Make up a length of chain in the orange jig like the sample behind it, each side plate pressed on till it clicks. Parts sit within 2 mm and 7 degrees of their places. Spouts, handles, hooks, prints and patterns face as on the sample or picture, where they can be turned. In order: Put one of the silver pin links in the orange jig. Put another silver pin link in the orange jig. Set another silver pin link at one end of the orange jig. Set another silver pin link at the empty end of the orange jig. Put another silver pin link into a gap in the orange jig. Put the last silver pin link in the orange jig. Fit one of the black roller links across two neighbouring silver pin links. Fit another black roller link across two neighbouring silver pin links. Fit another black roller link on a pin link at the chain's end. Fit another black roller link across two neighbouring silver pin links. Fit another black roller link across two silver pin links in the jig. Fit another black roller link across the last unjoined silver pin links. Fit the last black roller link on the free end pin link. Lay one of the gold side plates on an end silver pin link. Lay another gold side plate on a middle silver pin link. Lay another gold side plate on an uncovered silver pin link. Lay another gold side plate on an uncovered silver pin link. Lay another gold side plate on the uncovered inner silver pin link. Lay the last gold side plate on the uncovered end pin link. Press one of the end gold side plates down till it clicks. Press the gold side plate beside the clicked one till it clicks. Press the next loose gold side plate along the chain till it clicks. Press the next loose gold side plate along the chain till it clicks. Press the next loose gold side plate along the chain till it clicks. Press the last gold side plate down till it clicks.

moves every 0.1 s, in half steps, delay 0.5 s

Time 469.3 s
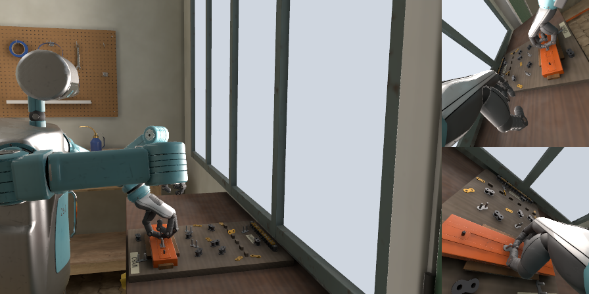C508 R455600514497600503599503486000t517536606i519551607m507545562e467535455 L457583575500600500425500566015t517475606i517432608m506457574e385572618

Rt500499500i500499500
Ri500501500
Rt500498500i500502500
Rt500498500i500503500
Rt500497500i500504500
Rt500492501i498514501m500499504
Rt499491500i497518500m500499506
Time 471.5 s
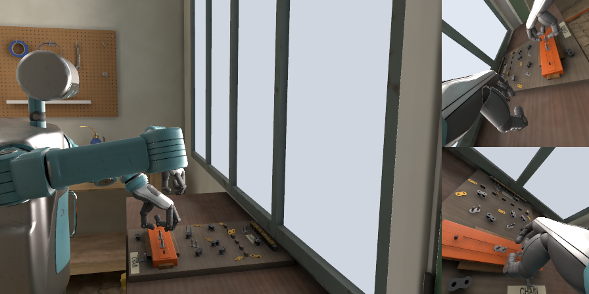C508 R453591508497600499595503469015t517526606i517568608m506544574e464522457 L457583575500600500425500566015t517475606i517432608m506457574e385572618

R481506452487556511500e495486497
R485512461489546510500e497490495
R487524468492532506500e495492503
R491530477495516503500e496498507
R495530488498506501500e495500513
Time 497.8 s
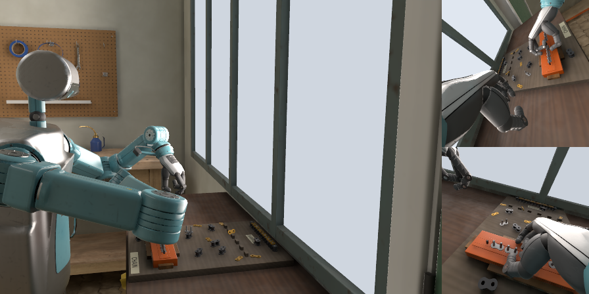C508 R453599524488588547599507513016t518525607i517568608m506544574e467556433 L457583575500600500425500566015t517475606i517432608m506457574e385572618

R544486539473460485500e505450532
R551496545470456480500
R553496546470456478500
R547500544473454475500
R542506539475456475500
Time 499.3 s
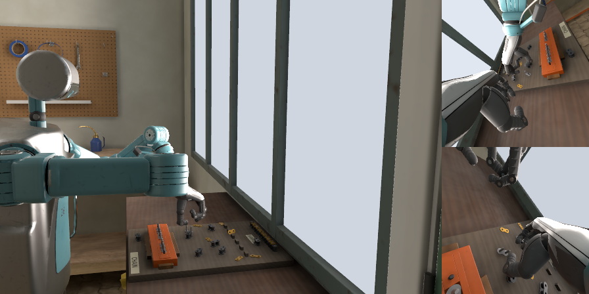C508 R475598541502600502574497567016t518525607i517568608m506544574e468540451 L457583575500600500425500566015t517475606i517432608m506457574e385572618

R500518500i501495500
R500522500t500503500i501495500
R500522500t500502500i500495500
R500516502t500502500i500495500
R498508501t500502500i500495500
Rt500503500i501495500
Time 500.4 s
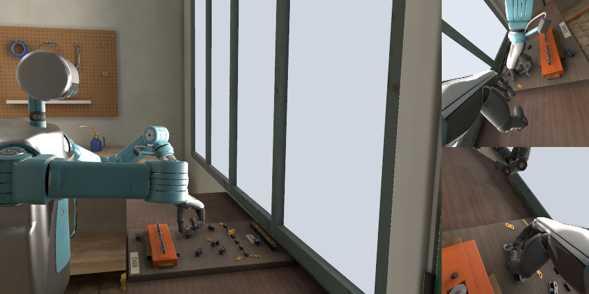C508 R475604541502600502574497567002t518533607i518557608m506544574e467544452 L457583575500600500425500566015t517475606i517432608m506457574e385572618

Rt501503497i501496497m500500497
R502498500
R500486500t501504499m500500497
R500470500t500504499m500500497
R500450498i500496499m500500497
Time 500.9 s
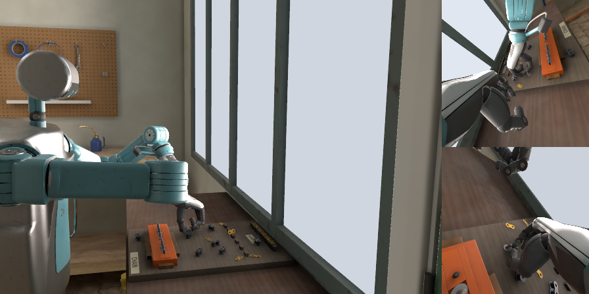C508 R475604541502600502574497567000t517535606i519553608m506544574e467543452 L457583575500600500425500566015t517475606i517432608m506457574e385572618

R499438496m500500497e501458494
R490440481500512502500
R478454462497526503500m500500497
R467474439496542507500
R459492422496554509500i501496497m500500497
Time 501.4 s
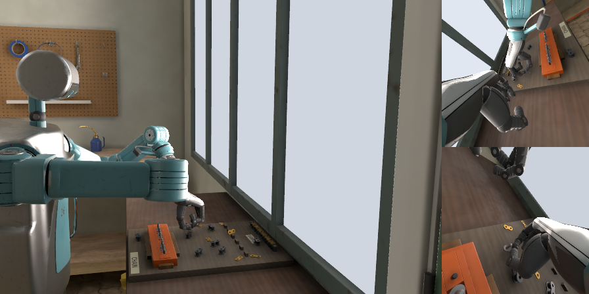C508 R475600541502600503574497567000t518536606i519552607m507544569e468540451 L457583575500600500425500566015t517475606i517432608m506457574e385572618

R455500413496560509500e502492484
R455500413498562510500e501494486
R456502417498560510500m500501499e501496488
R461508425498556510500e500482492
R470522443498540508500e496474499
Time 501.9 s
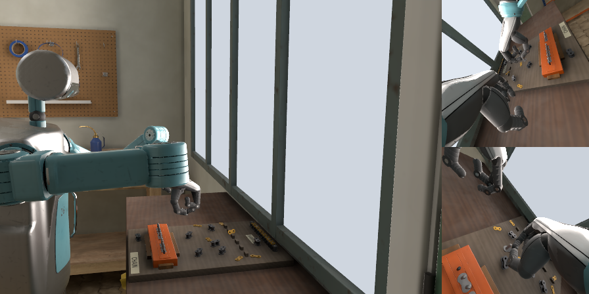C508 R469588531499600501587500549000t518536606i519551608m507544565e468533447 L457583575500600500425500566015t517475606i517432608m506457574e385572618

R482534465497522503500e498480501
R492540482e499500504
R497538495e501514506
R500526500
R500512500
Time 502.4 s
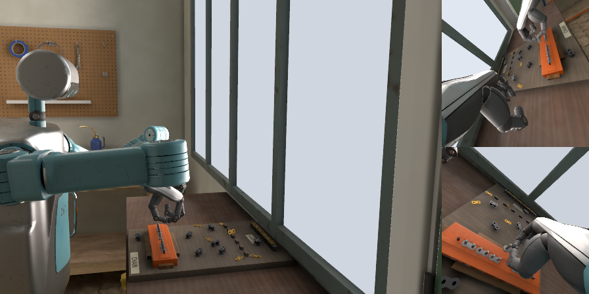C508 R458589510492600503600508499000t518536606i519551608m507545563e468530444 L457583575500600500425500566015t517475606i517432608m506457574e385572618

hold
R500502500
hold
hold
R500500500503504497500
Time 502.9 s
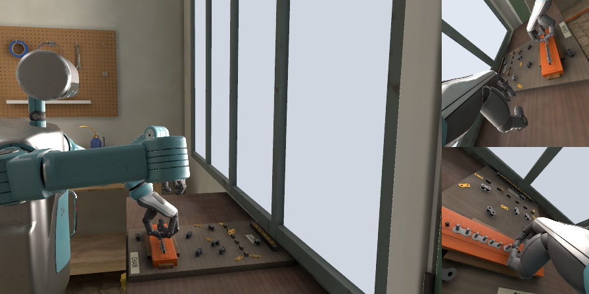C508 R456597507491600502599509493000t518536606i519551608m507545563e468531445 L457583575500600500425500566015t517475606i517432608m506457574e385572618

R500498500506506493500
R498498500507506489500
R498500500507504489500
R500502500
R500504500500502498500
hold
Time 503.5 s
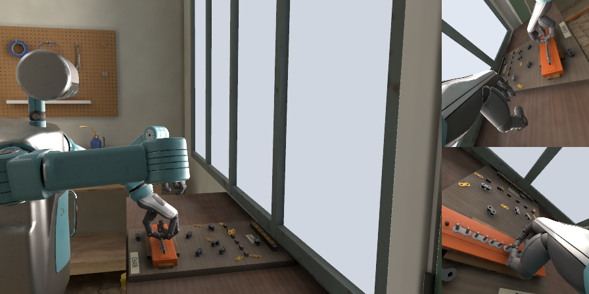C508 R456598507492600504599508491000t518536606i519551608m507545563e468531445 L457583575500600500425500566015t517475606i517432608m506457574e385572618

hold
hold
hold
R500502500501500502500
hold
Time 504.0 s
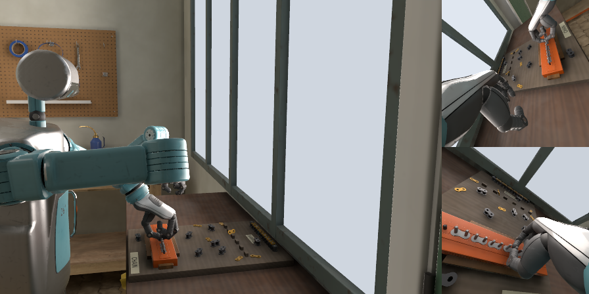C508 R456598507498600507599503488000t518536606i519551608m507545563e468532446 L457583575500600500425500566015t517475606i517432608m506457574e385572618

R502504499
R504506499
R507508498
R505506497
hold
R500502500
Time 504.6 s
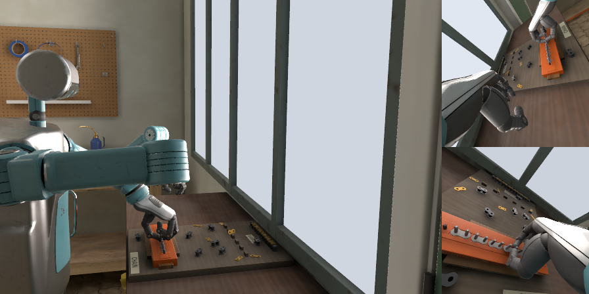C508 R457599507497600508599504488000t518536606i519551608m507545563e468533445 L457583575500600500425500566015t517475606i517432608m506457574e385572618

hold
hold
Rt500502500i500498499
Rt500500501i500499500
Rt500499500i500501500
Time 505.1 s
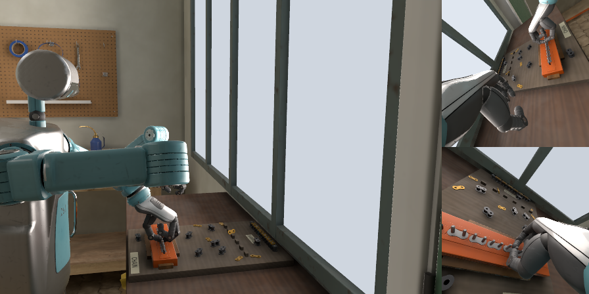C508 R457599507497600508599504488000t517536606i519551607m507545563e468533445 L457583575500600500425500566015t517475606i517432608m506457574e385572618

Rt500498499i500502500
Rt500498499i500503500
Rt500497500i500503500
Rt500492502i499511500m500499504
Rt499488501i498516500m500500506
Rt499490501i498514500m500500506
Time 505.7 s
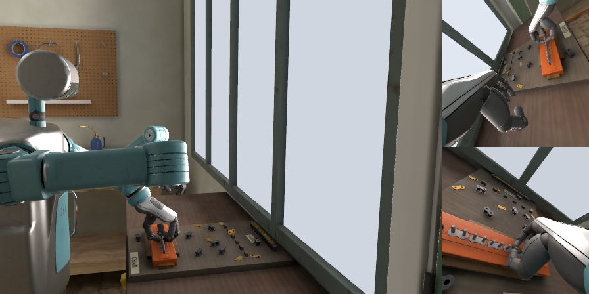C508 R457600507497600508599504488000t517534606i519552608m507545563e468533445 L457583575500600500425500566015t517475606i517432608m506457574e385572618

Rt500497499m500500506
Rm500499505
hold
hold
Rm499500502
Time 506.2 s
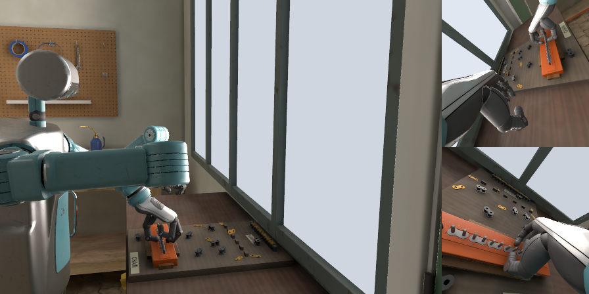C508 R457600507497600508599504488017t517523607i518566608m507544568e468533445 L457583575500600500425500566015t517475606i517432608m506457574e385572618

R500496500m499500503
R500484500
R509470498500502500500
R522456493498506500500m500500499
R545458486495512497500
R572476476493520494500e500478473
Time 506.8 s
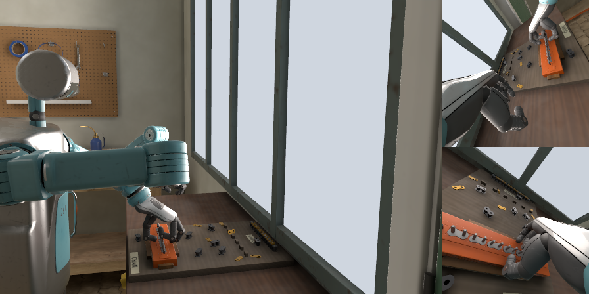C508 R457599507497600508599504488020t517523606i517571608m506543574e468533445 L457583575500600500425500566015t517475606i517432608m506457574e385572618

R585494471491524494500e499486477
R585504471491524496500e499496485
R567514477493520496500
R545532484495512497500
R525538492
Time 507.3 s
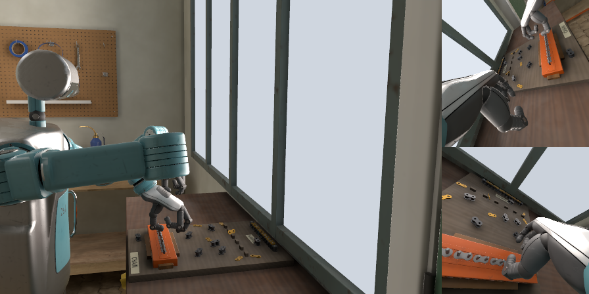C508 R467591504500600505598501480020t517523606i517571608m506543574e468527440 L457583575500600500425500566015t517475606i517432608m506457574e385572618

R509534498
R502522500
R500512500
hold
R498500500
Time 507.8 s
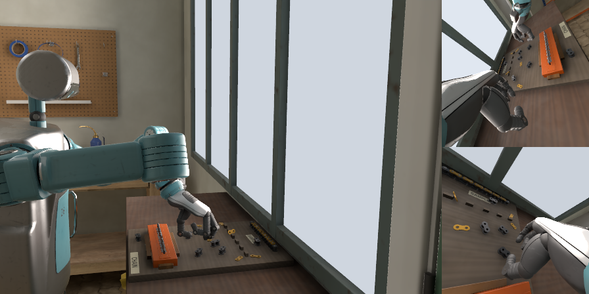C508 R482597498503600499594497466020t517523606i517571608m506543574e469530438 L457583575500600500425500566015t517475606i517432608m506457574e385572618

hold
R500502500t500505500i500495500
R500508500
R500516500i500495500
R500522502t500502500i500495500
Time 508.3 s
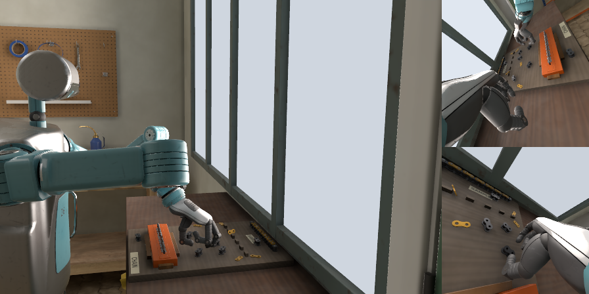C508 R482599498503600499594497466020t517523606i517571608m506543574e469532438 L457583575500600500425500566015t517475606i517432608m506457574e385572618

R500522502i500495500
R500518500t501502500i501495500
R500512500t501503500i501495500
Rt500504500i501495500
Rt500504500i501495500
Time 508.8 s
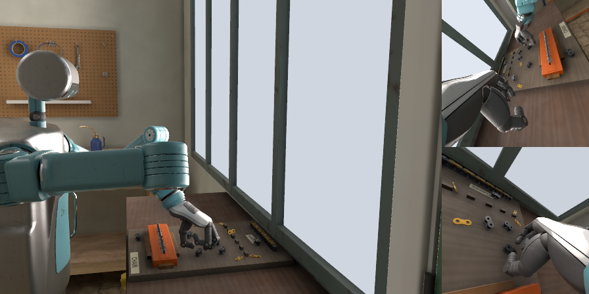C508 R482602498503600499594497466012t517528606i517565608m506543574e469534439 L457583575500600500425500566015t517475606i517432608m506457574e385572618

Rt500504500i500495500
Rt500503500i500495500
Rt500499499i500499499
Rt500501499i500497498m500500499
Rt501503498i501496497m500500497
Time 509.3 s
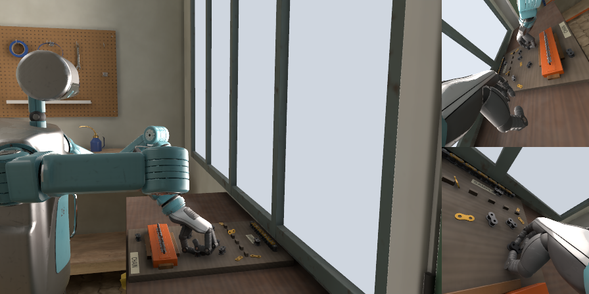C508 R482605498503600499594497466004t518532606i519558608m506543574e469536439 L457583575500600500425500566015t517475606i517432608m506457574e385572618

hold
Rt500503498m500500497
Rt499502499i500497499m500500497
R498494500t499501499m500500497
R496484501e500484502
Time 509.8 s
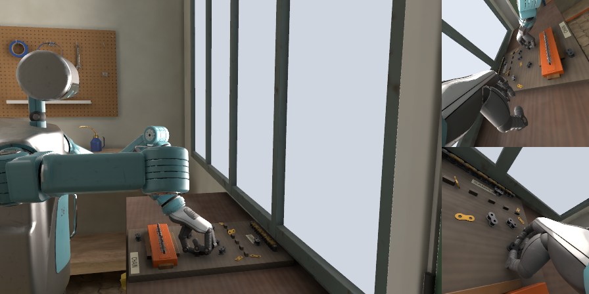C508 R482605498503600499594497466001t518533606i519556608m506543572e469535439 L457583575500600500425500566015t517475606i517432608m506457574e385572618

R483474504500492500500m500501499
R465470508500476500500
R445468514502462499500
R430466518502452499500
R425468521502448500500
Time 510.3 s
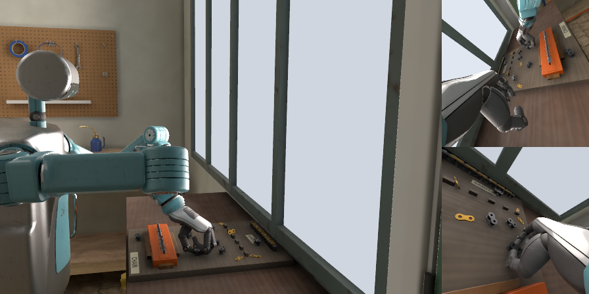C508 R482603498503600499594497466001t518534606i518556608m506543568e469534439 L457583575500600500425500566015t517475606i517432608m506457574e385572618

R430474518500448500500e495470497
R443484515502458500500t500502499i501496498e497480497
R458496511501476502500m500500499e500496502
R478504505500490502500e501504506
R491506502m500500499e501502504
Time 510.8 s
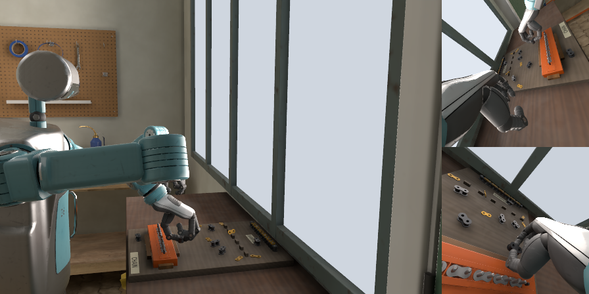C508 R467595502504600501600496500001t518534606i519556608m506544568e469528437 L457583575500600500425500566015t517475606i517432608m506457574e386572618

Rm500500499
R500502500
Rm500500499
hold
Ri501495497m500500499
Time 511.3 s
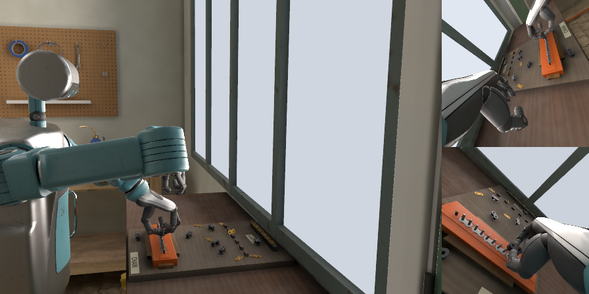C508 R457594505503600503598496522001t518534607i519556608m506544567e468526438 L457583575500600500425500566015t517475606i517432608m506457574e385572618

R502500500504500501500t500503498
R500502500510500502500m500500499
R498502500510500500500
R500504500506500499500
R502506500m500501499
R500506500
R500508500
R500508500m500500499
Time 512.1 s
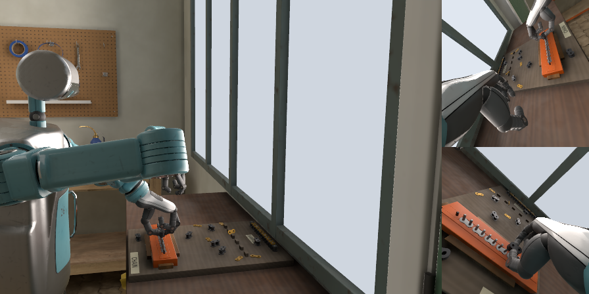C508 R458594505502600507598496521001t518534606i519556608m506544565e468527436 L457583575500600500425500566015t517475606i517432608m506457574e385572618

R500510500
R500512500
R500512500
R500510500
R500508500
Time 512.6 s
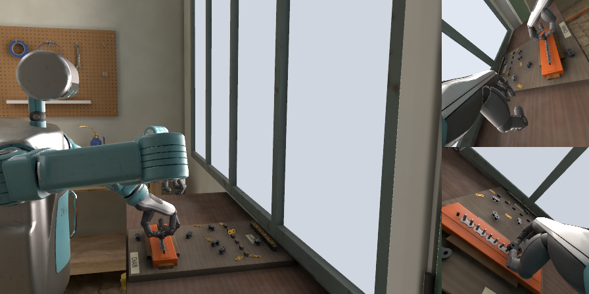C508 R458596505503600508598496521002t518534606i519556608m506545564e469529436 L457583575500600500425500566015t517475606i517432608m506457574e385572618

R500506500
hold
hold
hold
Rt500501499i500497499
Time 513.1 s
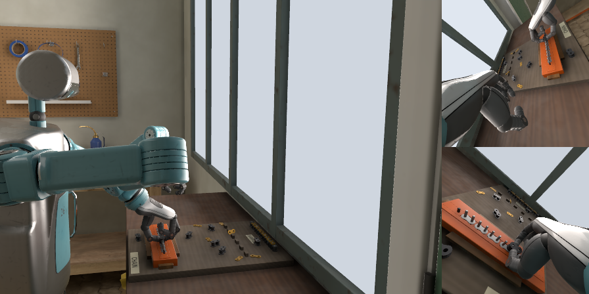C508 R458599505503600509598496521001t518534606i519556608m506545563e469531436 L457583575500600500425500566015t517475606i517432608m506457574e385572618

Rt500499500i500501500
hold
Rt500498500i500502500
Rt500497500i500502500
Rt500496500i500503500
Rt500492500i499510499m500499504
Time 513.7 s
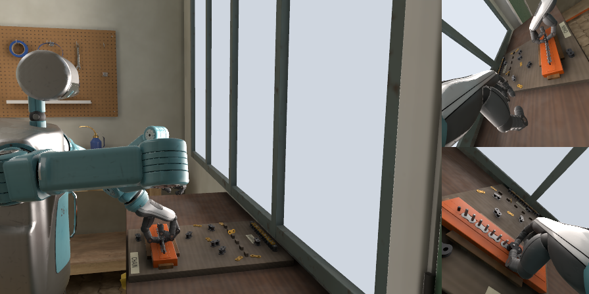C508 R458599505503600509598496521002t518534606i519556609m506545563e469531436 L457583575500600500425500566015t517475606i517432608m506457574e385572618

Rt499491500i498512499m500500506
Rt499495500m500500506
Rm500500506
Rm500499505
hold
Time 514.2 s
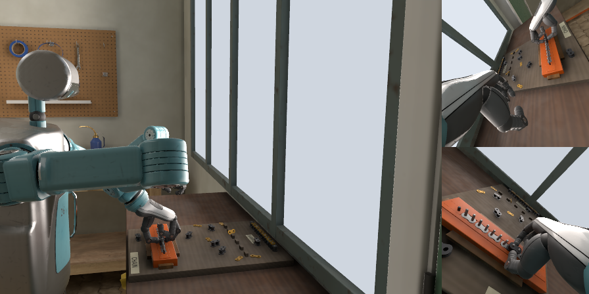C508 R458599505503600509598496521008t518529606i519560609m506545563e469531436 L457583575500600500425500566015t517475606i517432608m506457574e385572618

hold
Rm500500501
R500492500
R502480500
R513466499500504500500e496472493
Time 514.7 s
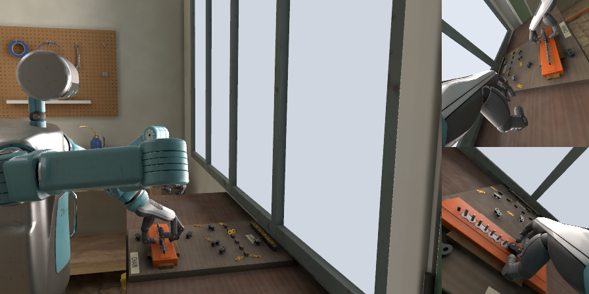C508 R458599505503600509598496521019t517523606i517571608m506544573e469531436 L457583575500600500425500566015t517475606i517432608m506457574e385572618

R532458497498512500500
R559466496496524501500
R586484494496538501500
R602496494494544501500e501498506
R607500493494546501500e501500515
R603500492494544501500e501506523
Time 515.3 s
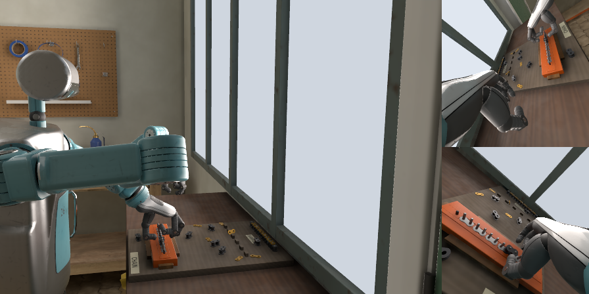C508 R460594505503600508598496519019t517523606i517571608m506544574e468526434 L457583575500600500425500566015t517475606i517432608m506457574e385572618

R592504493494542501500e501510529
R571518495496534499500e502514527
R548532497499518498500
R525536498500506498500
R511534498
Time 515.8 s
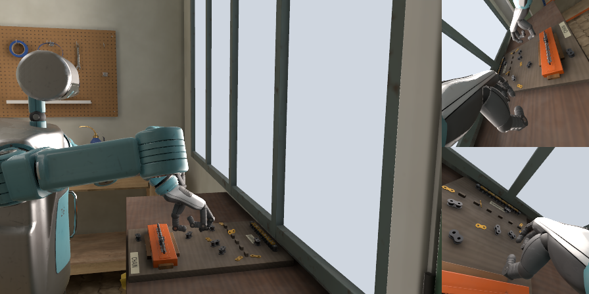C508 R486591503503600501598497479019t517523606i517571608m506544574e468526436 L457583575500600500425500566015t517475606i517432608m506457574e385572618

R502524500
R500510500500500500500
R500502500
hold
Rt500501500i500499500
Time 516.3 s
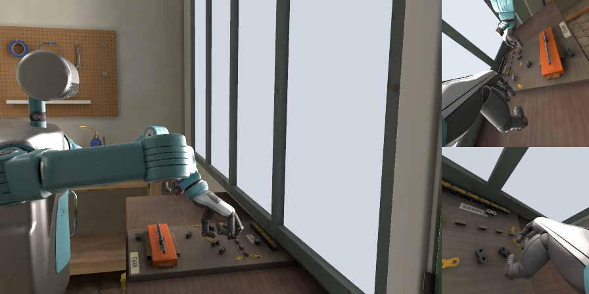C508 R498598501503600499593497464019t517523606i517571608m506544574e469531441 L457583575500600500425500566015t517475606i517432608m506457574e385572618

R500504502t500505500i500495500
R500508502500502500500
R500516500i501495500
R500522500i501495500
R500522500t501502500i501495500
R500518500t500502500i500495500
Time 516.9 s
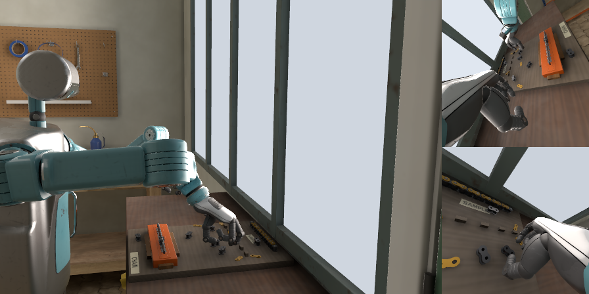C508 R498599502503600499593497464019t517523607i517570608m506544574e469532441 L457583575500600500425500566015t517475606i517432608m506457574e385572618

R500512500t500503500i500495500
Rt500504500i500495500
Rt500504500i500495500
Rt501504500i501495500
Rt501503500i501495500
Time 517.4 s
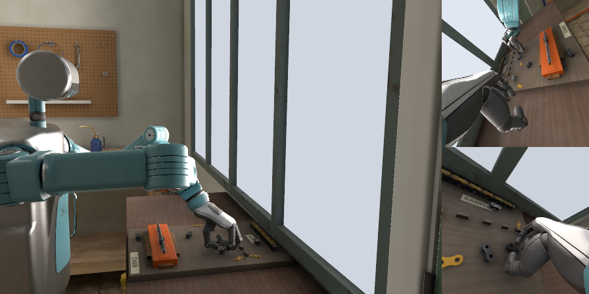C508 R498604502503600499593497463009t517529607i518562608m506544574e469535442 L457583575500600500425500566015t517475606i517432608m506457574e385572618

Rt500500499i500498499
Rt500502497i500497497m500500497
Rt500504497i501496496
Rt500505498i501495497m500500497
Rm500500497
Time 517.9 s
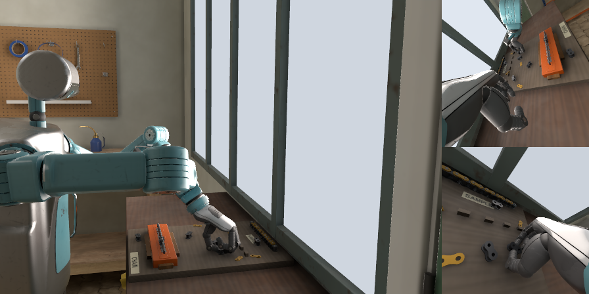C508 R498605502503600499593497463002t518533607i519556609m506544574e469536442 L457583575500600500425500566015t517475606i517432608m506457574e385572618

Rm500500497
R498492501m500500497
R493482502
R474474506500492498500m500500497
R450472513502478499500e498474491
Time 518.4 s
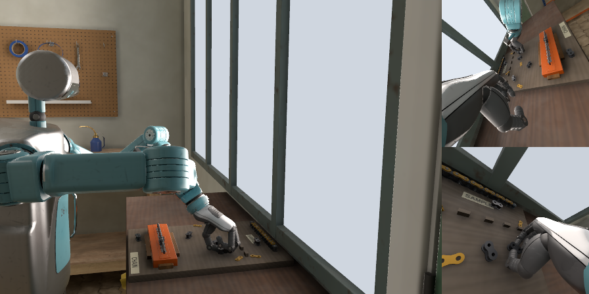C508 R498605502503600499593497463001t518534606i519556608m506544571e469536442 L457583575500600500425500566015t517475606i517432608m506457574e385572618

R425474519502468499500m500500497e498472491
R408476521502462499500e497474495
R399478525504460499500
R397476527504458501500m500501498
R404478524504460501500
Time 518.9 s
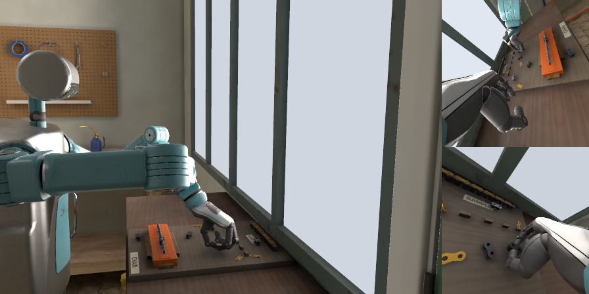C508 R494601503504600499594496467001t518534607i519556608m506544566e469532441 L457583575500600500425500566015t517475606i517432608m506457574e385572618

R415482521504462501500e497484514
R432490517502470500500
R454502512500482500500
R476508507
R491508502
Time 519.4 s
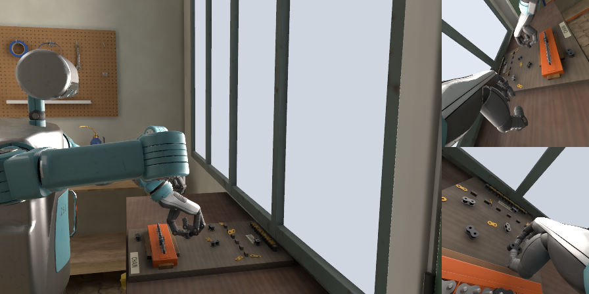C508 R469594509504600504600496502001t518534607i519556608m506544563e468528442 L457583575500600500425500566015t517475606i517432608m506457574e385572618

R498504500
R500502500
Rt500503498
Rt500501499i501496498m500500502
Rm500499503
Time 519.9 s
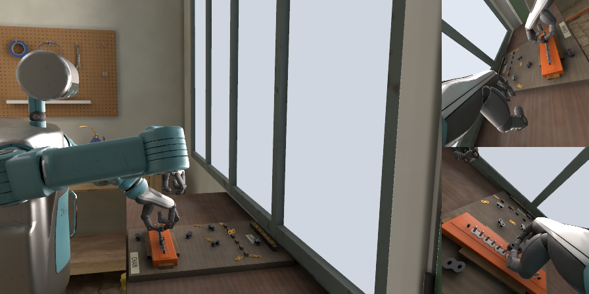C508 R456594512504600506598495520001t518534607i519556608m506545562e468527446 L457583575500600500425500566015t517475606i517432608m506457574e385572618

R502500500508498502500m500499504
R500502500517496506500
R500504498515498506500
R500504500508500502500
R500504502
